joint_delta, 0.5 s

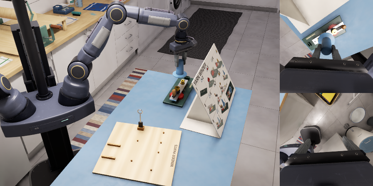R joints 14 3 -4 79 -19 91 -19, 374 -424 1169, 0 0 -100, 0 -100 0, 110. L joints 64 19 -3 63 -7 79 -61, 232 687 1054, 0 0 -100, 10 -100 0, 34. Torso joints 519. Base. Camera 1341 -19 1768, -76 32 -57, 41 91 -4

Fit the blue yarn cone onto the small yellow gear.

R500500500500499500500500 L552570482455532464486466 B500500500
